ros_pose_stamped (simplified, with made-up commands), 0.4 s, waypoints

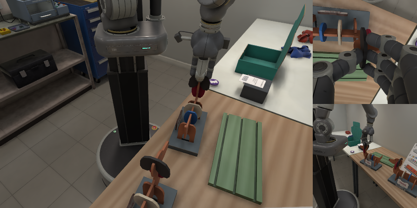R 307 278 1096, -14 6 -99, -90 41 15, 0, tips 0 -14 175, 30 10 178, 0 10 178, -30 8 178. Base. Camera 866 41 1465, -74 10 -66, 13 99 1
pose: {position: {x: 0.3066, y: 0.2775, z: 1.0960}, orientation: {x: 0.539, y: -0.839, z: -0.062, w: 0.044}}
gripper: {position: 0.0000}
thumb: {thumb_x: 0.0000, thumb_y: -0.0136, thumb_z: 0.1751}
index: {index_x: 0.0303, index_y: 0.0104, index_z: 0.1775}
middle: {middle_x: 0.0000, middle_y: 0.0096, middle_z: 0.1780}
ring: {ring_x: -0.0303, ring_y: 0.0083, ring_z: 0.1780}
base: {forward: 0.0000, left: 0.0000, turn_left: 0.000}

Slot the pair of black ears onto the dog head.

pose: {position: {x: 0.3065, y: 0.2779, z: 1.0956}, orientation: {x: 0.539, y: -0.839, z: -0.062, w: 0.043}}
gripper: {position: 0.0092}
thumb: {thumb_x: 0.0000, thumb_y: -0.0186, thumb_z: 0.1745}
index: {index_x: 0.0303, index_y: 0.0153, index_z: 0.1772}
middle: {middle_x: 0.0000, middle_y: 0.0147, middle_z: 0.1778}
ring: {ring_x: -0.0303, ring_y: 0.0132, ring_z: 0.1778}
base: {forward: 0.0001, left: 0.0000, turn_left: 0.000}
